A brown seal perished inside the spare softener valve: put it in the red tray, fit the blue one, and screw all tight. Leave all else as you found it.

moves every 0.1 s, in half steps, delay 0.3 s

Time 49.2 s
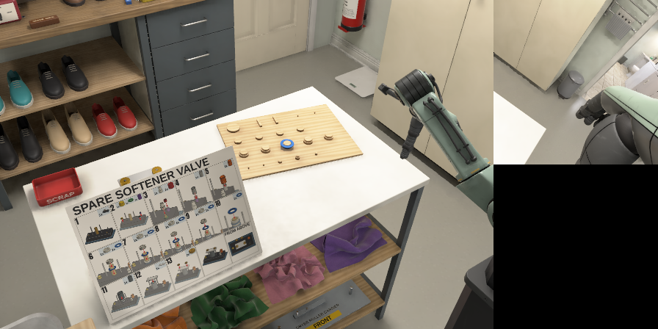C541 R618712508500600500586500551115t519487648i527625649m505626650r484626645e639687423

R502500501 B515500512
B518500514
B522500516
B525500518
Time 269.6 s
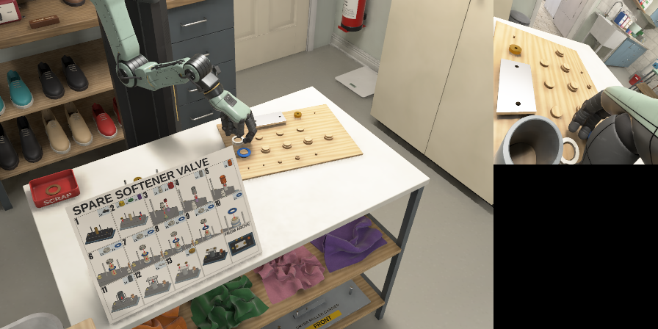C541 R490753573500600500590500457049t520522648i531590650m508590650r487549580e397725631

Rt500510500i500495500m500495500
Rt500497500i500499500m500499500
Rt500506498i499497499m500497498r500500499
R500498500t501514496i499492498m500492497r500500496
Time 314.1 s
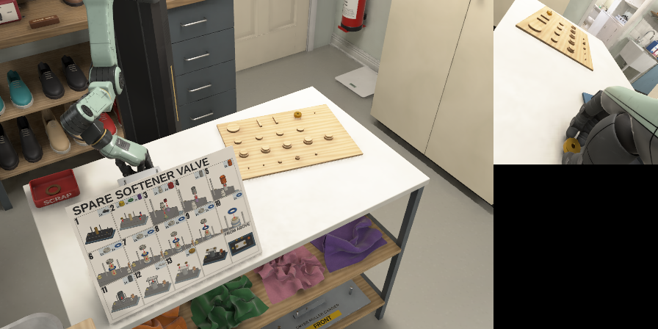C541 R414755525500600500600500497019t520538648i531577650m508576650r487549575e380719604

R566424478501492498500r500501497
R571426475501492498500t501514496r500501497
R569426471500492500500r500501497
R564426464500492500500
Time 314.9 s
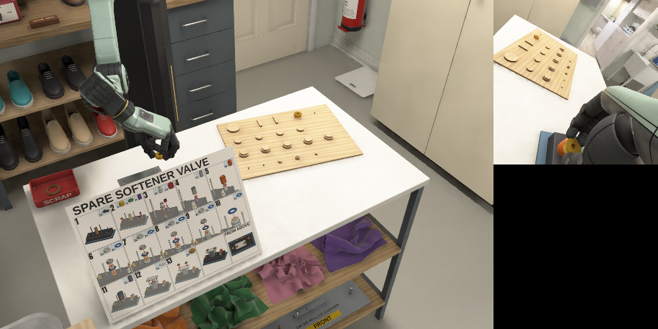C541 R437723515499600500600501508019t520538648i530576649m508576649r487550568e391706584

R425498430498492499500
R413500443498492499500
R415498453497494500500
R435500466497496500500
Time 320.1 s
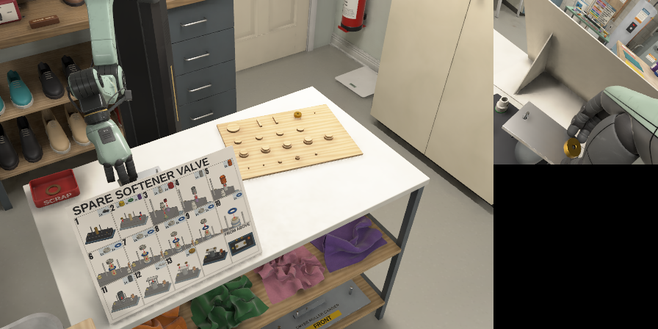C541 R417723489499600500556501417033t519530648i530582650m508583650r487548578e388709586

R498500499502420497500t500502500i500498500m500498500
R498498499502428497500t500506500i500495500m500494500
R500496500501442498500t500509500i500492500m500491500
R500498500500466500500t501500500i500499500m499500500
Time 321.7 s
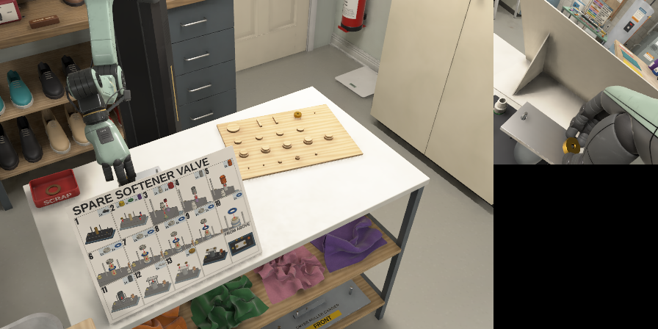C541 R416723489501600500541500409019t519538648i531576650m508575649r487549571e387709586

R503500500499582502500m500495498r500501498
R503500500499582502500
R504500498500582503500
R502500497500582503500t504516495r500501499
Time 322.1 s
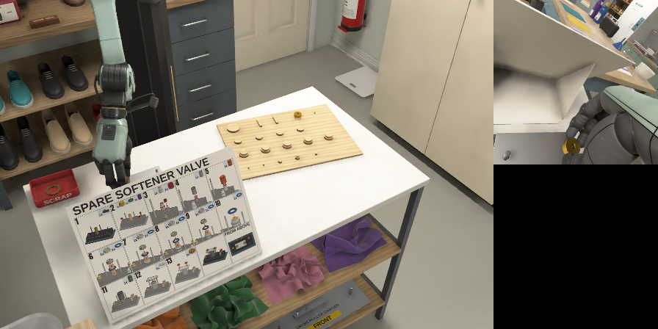C541 R417723489501600500480501402019t519537648i531576649m508574649r487550569e395710590

R502500497500584503500
R502500497500568503500t502508498i499496499m500497499
R501500496502538501500t499500500i500500501m500499500r500499501
R500500497500496500500t500499500i500501500m500501500
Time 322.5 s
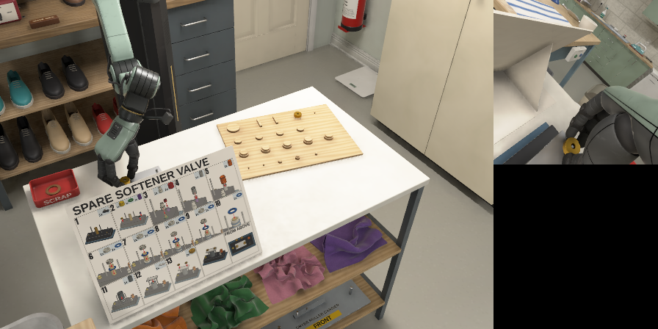C541 R417724489501600500426500433019t519537648i531576649m508574649r487551567e404704585

R501500498500450500500
R500500500500424500500t501500500i500502500m500501500
R499500502500418500500t500499500i500502500m500501500
R499500502500418500500t500495500i500505500m500505500
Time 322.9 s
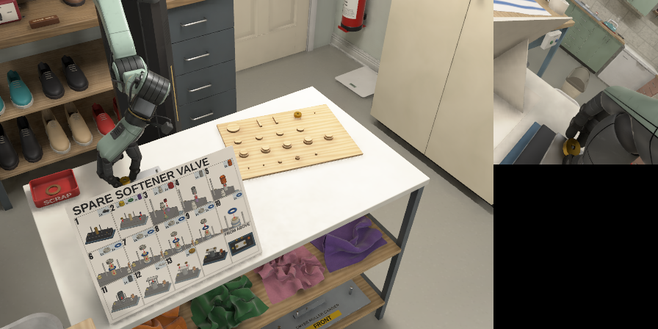C541 R417724489500600500417500444022t518535648i531577650m508576649r487550568e408699581

R498500499500418500500t500494500m500507500r500499505
R498500499500420497500t500496500r500499506
R499500502500422497500r500499507
R499500502500422497500r500499507
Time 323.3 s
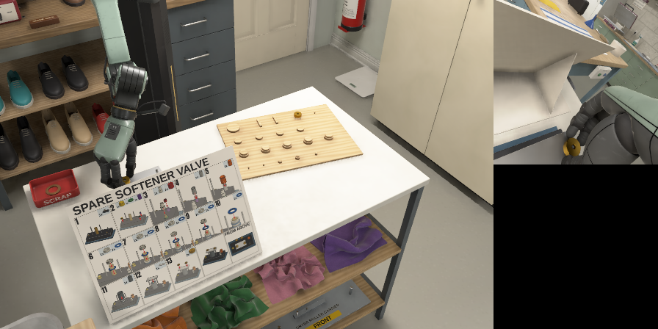C541 R417723489499600500474500404030t519531648i531581649m508580649r487550569e398709589

R497502500500420497500
R498500499501420498500m500499500r500500504
R498500499501422498500
R498500499501422498500
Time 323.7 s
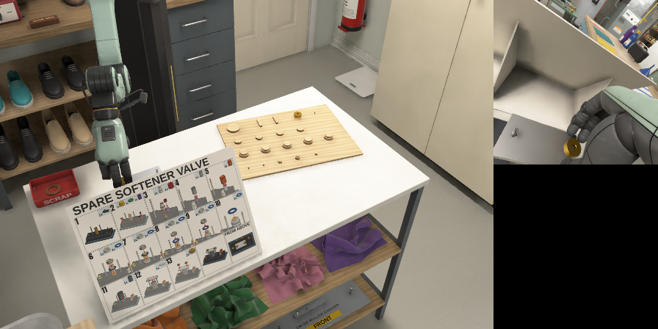C541 R417724489499600500526500404034t519530648i531582649m508583649r487548577e391710589

R498500499501420498500
R498498499501418498500
R498498499502420497500t501502500i500499500m500499500
R498500499502428497500t501505500i500496500m500495500
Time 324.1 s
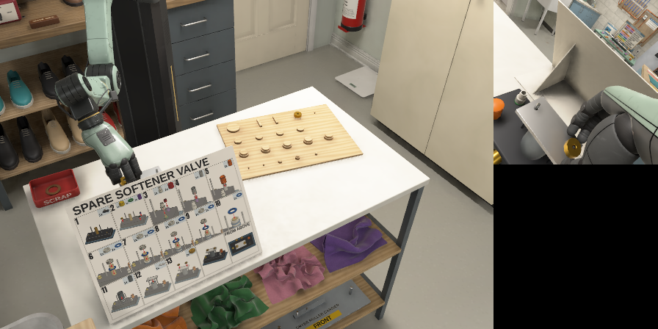C541 R417724489499600500577501436034t519530648i531582649m508582649r487549580e385706582

R500498500501440498500t500509500i500492500m500492500
R500498500500464500500t500503500i500496500m500497500
R500498500502496501500t500505499i499499500m500499500r500500499
R499500502502534501500t501510497i499497499m500498499r500500496
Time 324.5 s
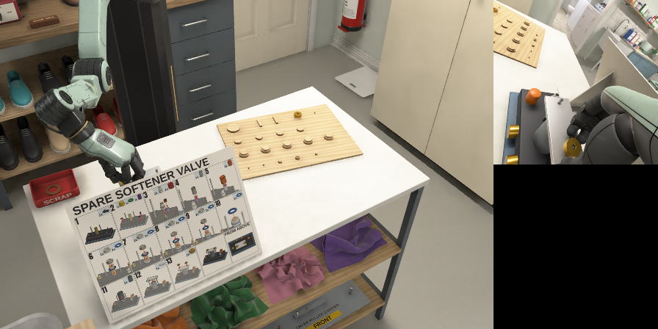C541 R417724488500600500599500489028t520533648i531580650m508580649r487549580e382694570

R499500502500564500500t502517495i499494498m500494497
R500500503500576500500t502515496i499493498r500500496
R503500502500580500500i499492498m500493498r500500497
R504498501498580499500t502514496r500500497
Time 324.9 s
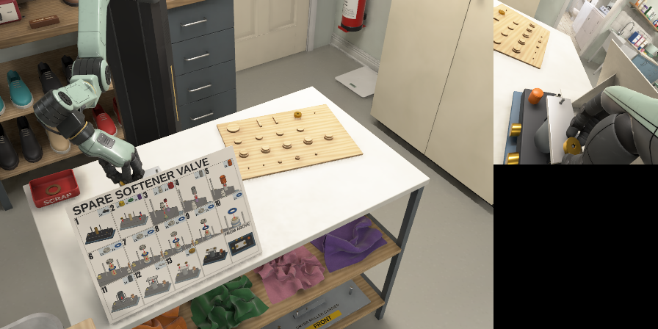C541 R416724488499600500598501481021t519537648i531577650m508577649r487549577e382693568

R503498500498582499500t503514496r500500497
R502500501499582502500r500501497
R503500500499582502500
R503500500499580502500r500501497
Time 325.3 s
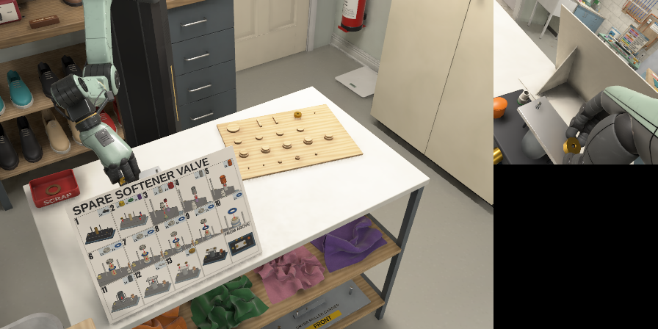C541 R416724489500600501569500428019t518538648i531576649m508575649r487549573e384705581

R503500500499580502500
R503500500500582503500r500501497
R501500498500582503500
R502500497499582502500
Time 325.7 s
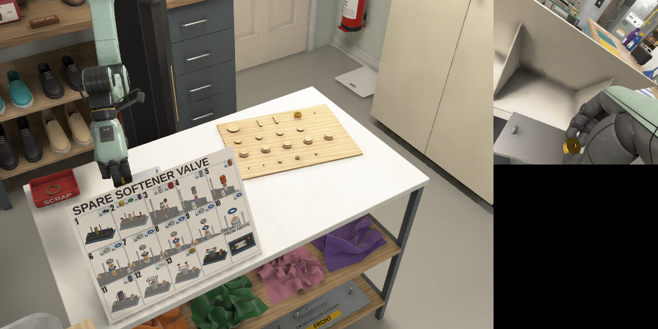C541 R417724489501600500514500401019t519538648i531576649m508575649r487550570e390710589

R501500498499582502500
R501500498502582501500
R502500497502584501500
R501498498500574503500t502509498i499496499m500497499r500501500
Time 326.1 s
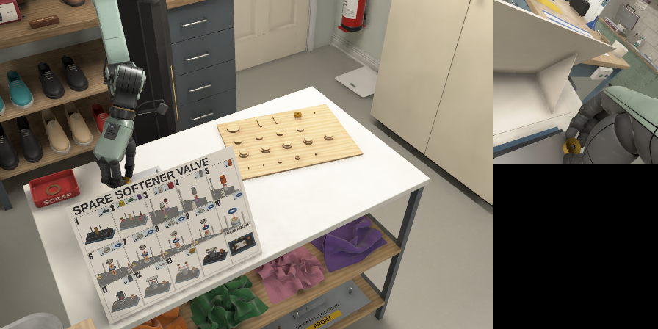C541 R417724489501600500453500412019t518538648i531576649m508575649r487551568e399709589

R500498497500544503500t501502500i500499500m500499500r500501500
R500500497502518501500t500499500i500501500m500501500r500499500
Rr500499500
Rt501500500i500502500m500501500
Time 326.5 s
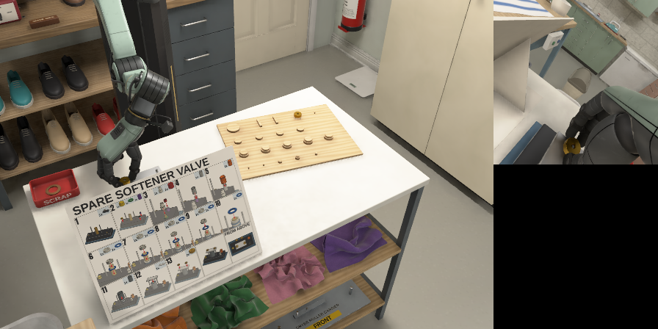C541 R417724489500600500413500450019t518537648i531576649m508575649r487551568e408700581

Rt501500500i500502500m500501500
Rt501497500i500504500m500505500
Rt501496500
R500498500500492500500
R500500500500460500500i500502500m500502500r500499505
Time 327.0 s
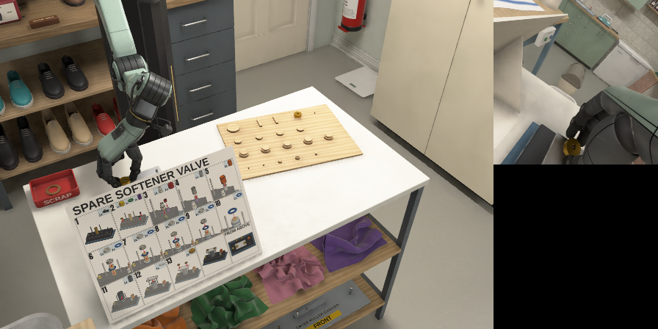C541 R417724489500600500411500454023t518535648i531578650m508577649r487550568e409698579

R499502502500432500500t500499500r500499506
R498500503500420500500t500499500r500499506
R496498502498418499500r500499507
R497500500498418499500r500499506
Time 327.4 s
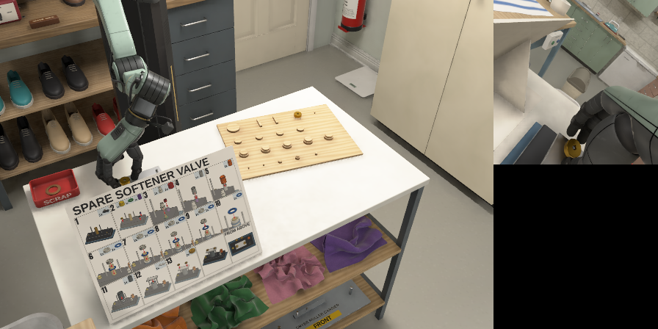C541 R417724488500600501418500442031t519531648i531581649m508581649r487550568e407700582

R498500499498420499500t501499500m500501500
R497500500500420497500r500500502
R497500500501420498500
R497500500501422498500i499501500
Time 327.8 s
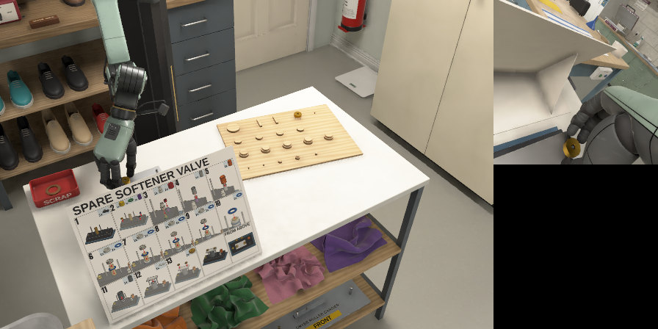C541 R417724489499600500468500405032t519531648i531582649m508582649r487548577e398709589

R498500499500422497500
R498500499500420497500
R498498499501420498500
R498498499501420498500
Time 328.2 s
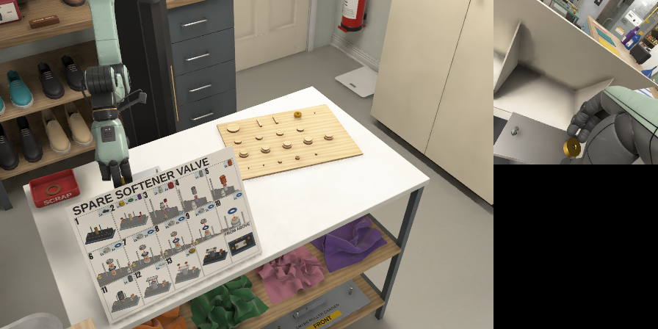C541 R417724489499600500528501404034t520530648i531582649m508583649r487548579e390710589

R498500499501418498500
R498500499502420497500
R498498499502426497500t500503500i500497500m500496500
R500498500501434498500t500507500i500494500m500493500
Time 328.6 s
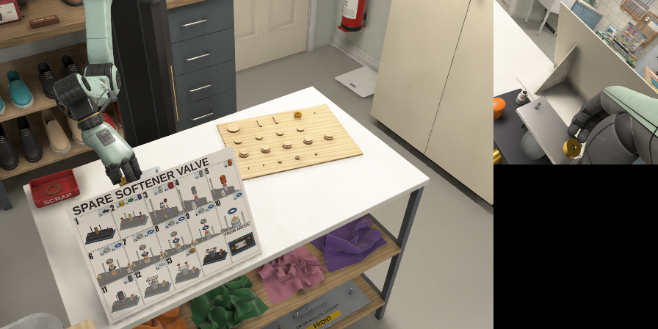C541 R417724488499600500578501438034t520530648i530583650m508583649r487548579e384704580

R499498502501454498500t500510500i500490500m500490500
R499498502501480498500t500501500i500501500m499500500
R500498500500518500500t500505498i500499499m500499499r500500498
R500500500500554500500t501511496i499497498m500496497r500500496
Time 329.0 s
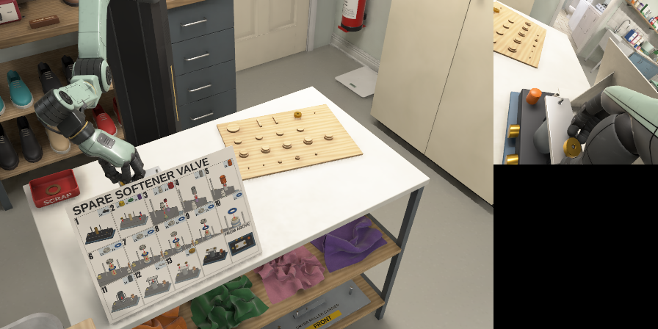C541 R417724488500600500600500490029t520532648i530580650m508580649r487548579e382693568

R500500503500572500500t501516495i499493498m500493497
R500500503500580500500t502514496r500500496
R502500501500582500500i499493499r500500497
R503498502499582502500r500500497
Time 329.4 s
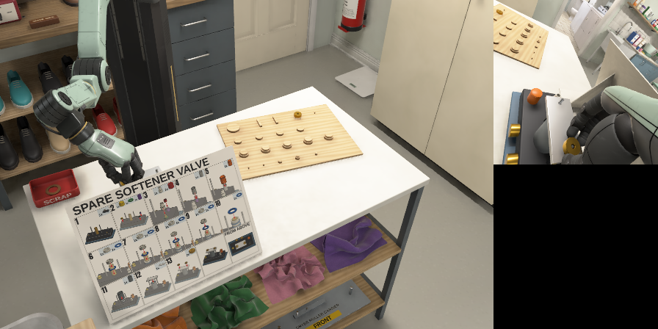C541 R416724488500600500598500480021t519537648i530578649m508576649r487548578e382695570

R503498500499580502500r500501497
R503500500500580500500t503514496i499493498m500494498r500501497
R503500500499580502500
R503500500499578502500r500501497
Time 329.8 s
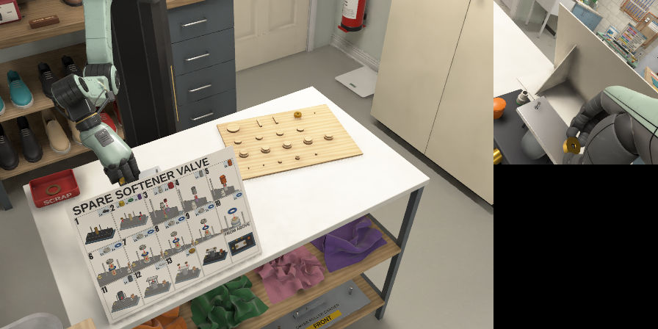C541 R416724489500600500568500427019t519538647i530577649m508576648r487548573e385706583

R503500500499580502500
R503498500500582503500
R504498498500582503500m500495499r500502498
R504500498500582503500
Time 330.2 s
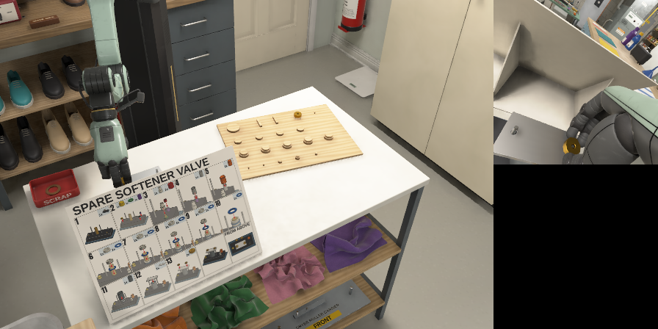C541 R417724489501600500514500401019t519537647i530576649m508575648r487550570e391711590

R501498498499582502500
R502500497499582502500
R502500497502582501500t502513497
R501498498502558501500t501505499i500498499m500498499
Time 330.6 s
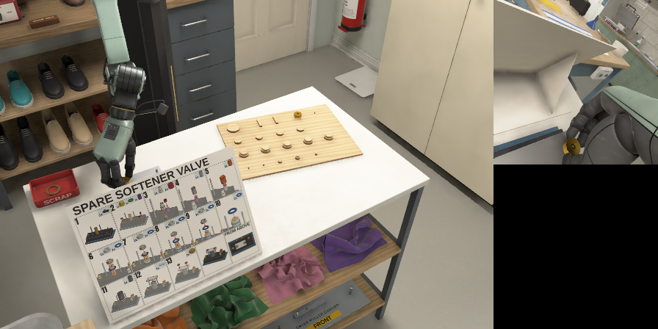C541 R417724489501600500453501412019t519537647i530576649m508575649r487552567e400708588

R500498497500526503500t501500500i500501500m500501500
R501498498502482501500t501500500
R500500500500440500500t501500499i500501500m500501500
R497500500500422500500t501499500i500501500m500501500
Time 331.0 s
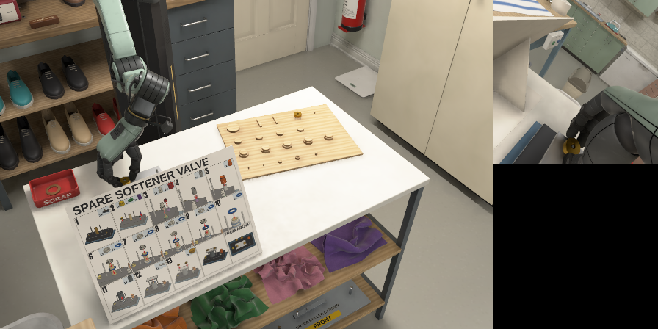C541 R417724489501600500414500450020t519537648i530576649m508575649r487552567e408699581

R497500500500418500500t500498500i500503500m500502500
R500500500498418499500t499497500i500504500m500504500
R500500500498418499500i500502500m500502500
R497500500501420498500t500498500m500503500r500499503
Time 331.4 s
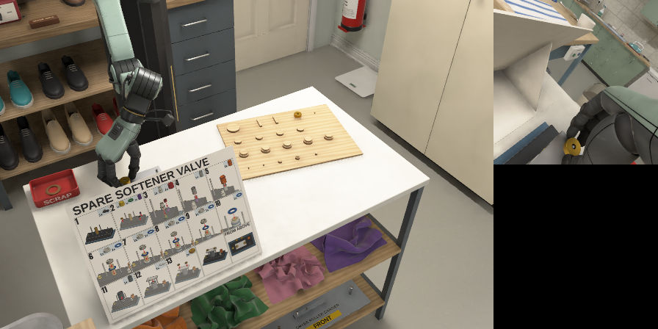C541 R417724489500600501436500423023t520535648i530578649m508577649r487552567e404705586

R497500500501420498500t500498500i500501500m500502500r500498506
R497500500500422497500t500498501i500501501m500503501
R498500499500422497500i500502501r500499506
R498500499501420498500r500499506
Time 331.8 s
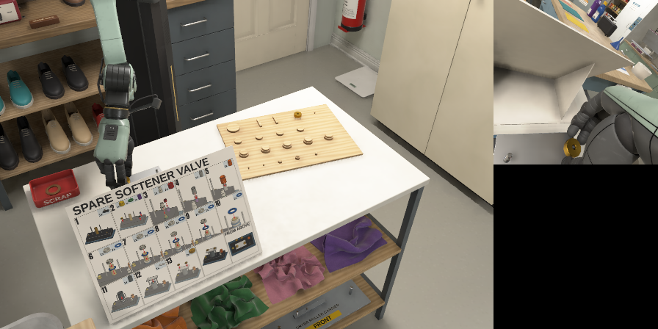C541 R417724489499600500493500400029t519532648i530581649m508580649r487552567e395710590

R498500499501420498500r500499506
R498500499502422497500r500499504
R498500499502420497500
R498498499501418498500
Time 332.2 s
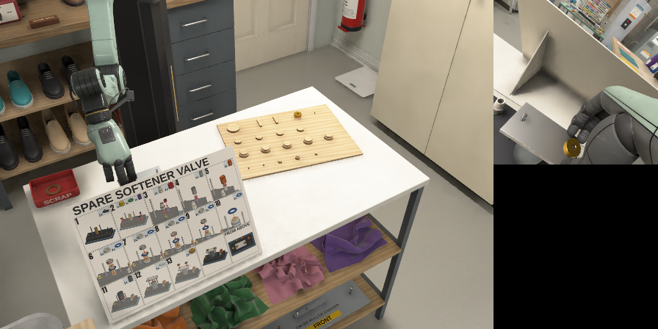C541 R417724489499600500552501415033t519530649i530582650m508583650r487550575e387709586

R498498499501422498500t501504500i500496500m500496500
R500498500501430498500t501507500i500492500m500493500r500500501
R500498500501448498500t501505500i500494500m500494500
R500498500501472498500t500504500i500494500m500494500
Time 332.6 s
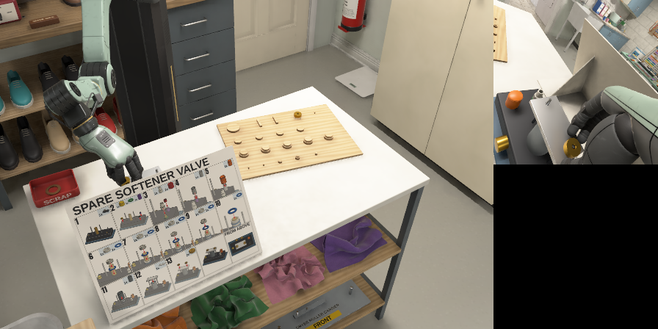C541 R417724488499600500592501461033t519530649i530582650m508583650r487549579e383700575

R499498502500506500500t500500499i500498500m500499500
R499500502502546501500t500507498i500496498m500497498r500500498
R499500502502570501500t501514496i499493497m500494497r500500496
R499500502500576500500t502518495i499491497m500492496
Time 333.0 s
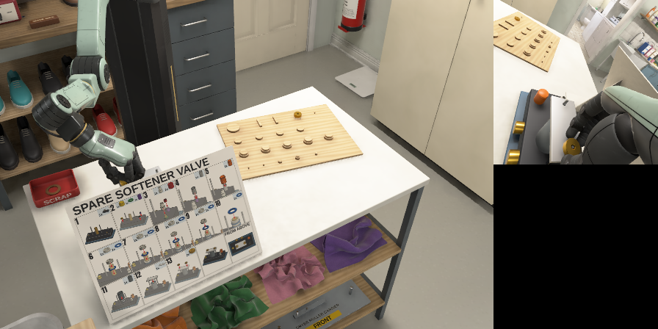C541 R417724488500600500600500499023t520535649i531577650m508576650r487549580e382690566

R500500500498580499500t503516496m500492497r500500496
R502500501498580499500r500500497
R502500501499580502500r500500497
R502500501500580503500r500500497
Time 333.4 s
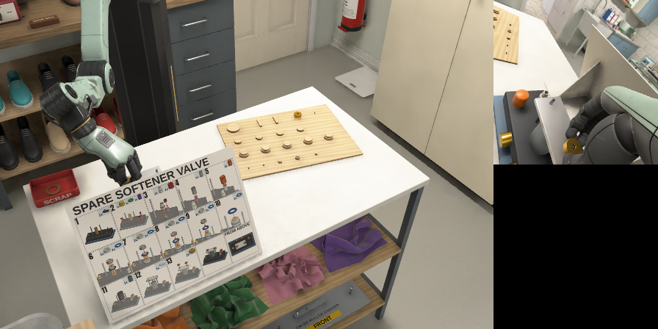C541 R416724489500600501590501455019t519537648i531575650m508576650r487549577e383701576

R500500500500580500500r500501497
R501500498499578502500
R503500500500578503500r500501497
R503500500500580503500
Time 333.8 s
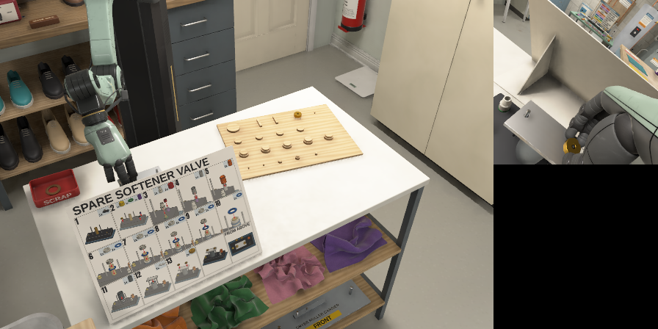C541 R417724489500600500547500411019t519537648i531575650m508575649r487549573e387709587

R501500498500580503500r500501497
R501500498500580503500
R501500498502580501500
R501500498502582501500
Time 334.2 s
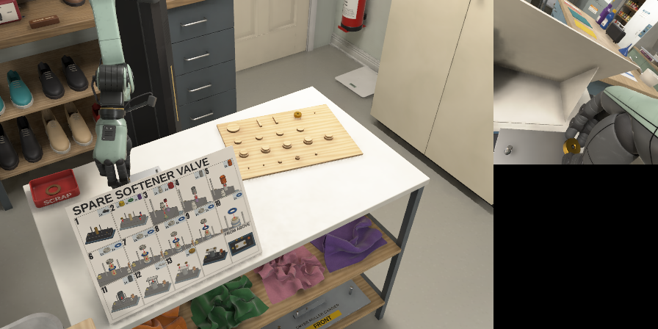C541 R417724489501600500487500401019t519537648i531575650m508575649r487550570e395710590

R501500498500584503500
R501500498500566503500t502508498i499496499m500497499
R500500500502536501500t501500500i500501500m500499500
R500500500503494500500t501500500m500501500
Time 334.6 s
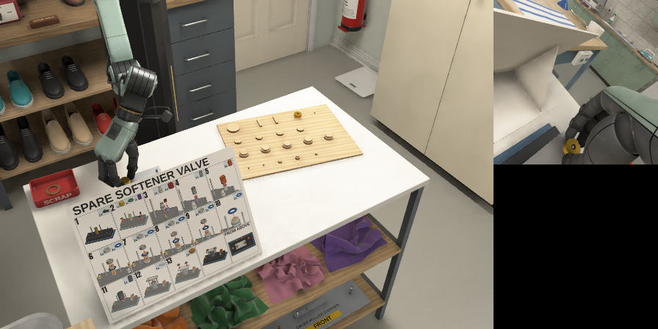C541 R417724489501600500431501427019t519537648i531574650m508574649r487551568e404704585

R500500500503450500500t500499500i500501500
R500500500502426501500i500501500m500501500
R499500502502418501500t500499500i500501500m500501500
R499502502500416500500t500496500i500505500m500505500r500500501
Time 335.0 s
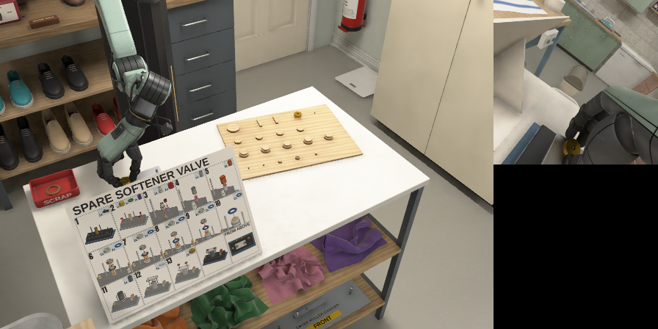C541 R417724488500600499414500448021t519535649i532576650m508575650r487551568e408699581

R499502502498418499500t500494500i500506500m500507500r500498506
R499500502500420497500t500496500r500499506
R497500500501420498500i499503500m500502500r500499507
R498502499501420498500r500499506
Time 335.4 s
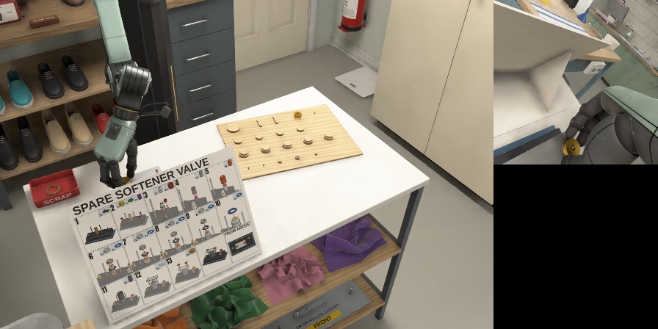C541 R417724489499600500459500409025t519534649i532577650m508578650r487551568e400708588

R500502500501422498500r500499505
R497500500501422498500r500499504
R497500500501420498500
R498500499502420497500r500500501
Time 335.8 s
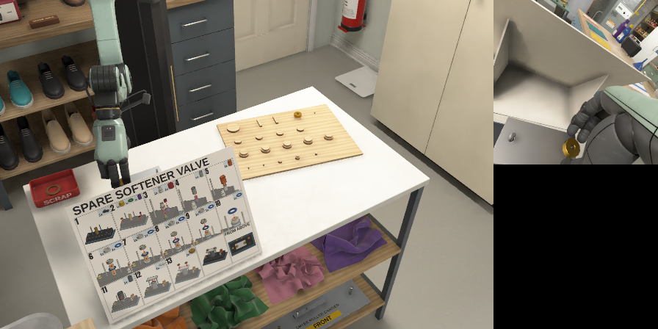C541 R417724489499600500519500402034t519530649i531583650m508583650r487549576e391710589

R498502499502420497500
R498500499501418498500
R500500500501420498500t500502500i500498500m500498500
R500498500502428497500t500506500i500494500m500494500
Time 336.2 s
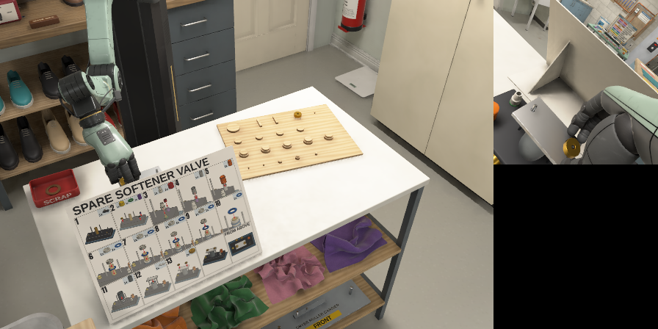C541 R417724489499600500572501431034t519530649i531583650m508583650r487548580e385706582

R500498500504440498500t500509500i500491500m500491500
R498498499503464500500t500504500i500495500m500495500
R500498500500486500500t500504500i500495500m500495500
R499498502500496500500t500503499i500498499m500499499
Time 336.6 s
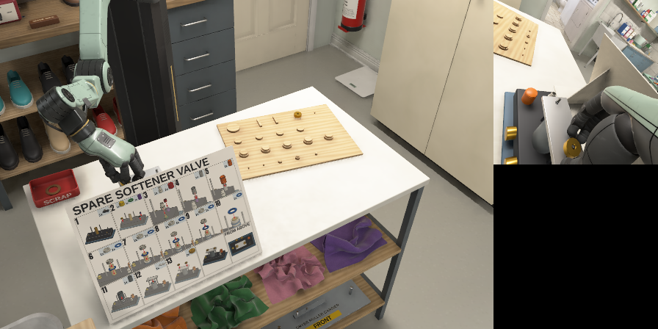C541 R417724488500600499599500483030t519531649i531581650m508580650r487548580e382695570

Rt501510497i499495498m500496498r500500497
Rt501514496i499494498m500494497r500500496
Rt501511497m500495498
Rt501511497m500494498r500500496
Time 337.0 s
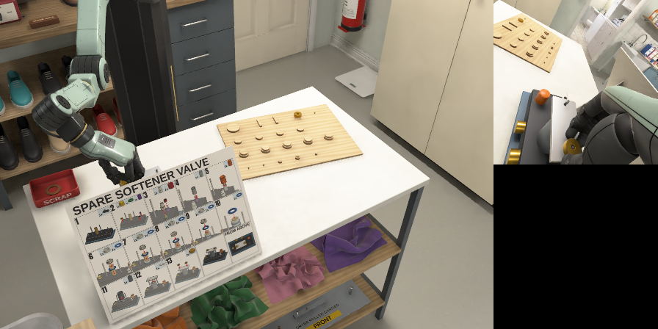C541 R417724488500600500600500501021t519535649i531576650m508575650r487548580e382690566

hold
Rr500500497
Rr500501497
hold
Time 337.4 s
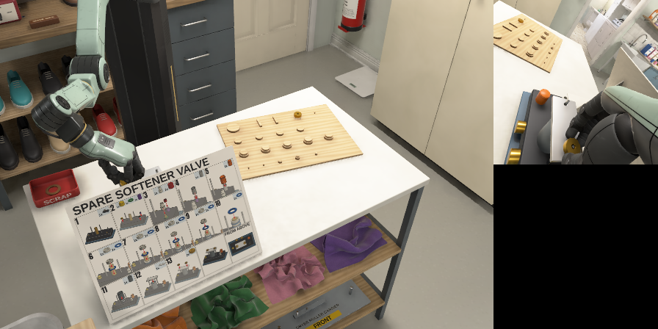C541 R417724488500600500600500500019t520537648i531575650m508575650r487548575e382689566

Rr500501497
hold
Rr500501497
R500498503500522500500
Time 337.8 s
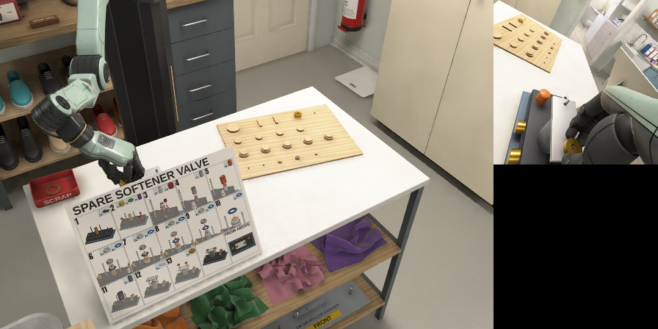C541 R417724488500600500600500500019t520537648i531575650m508575650r487549571e382689566

R500498503500554500500
R500498503500572500500t501512497i499494498r499502499
R500498503499578502500t502514496i499493498m499493497
R502498501499582502500t502516495i499492497m499491496
R502498501500584500500
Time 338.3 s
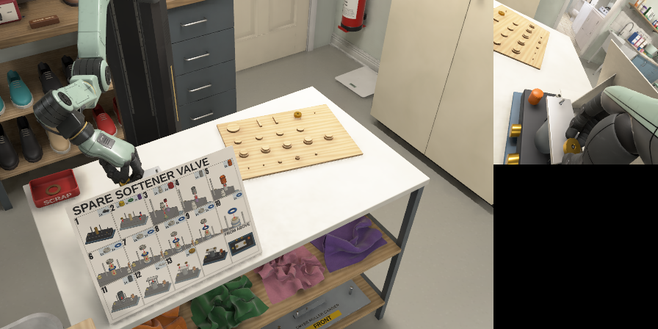C541 R417724488500600501598500480019t519537648i531575650m508575650r487550568e382695570

R502498501500582500500t502517495i498491498m500491497
R502498501499580502500
R502498501499582502500
R502498501499582502500
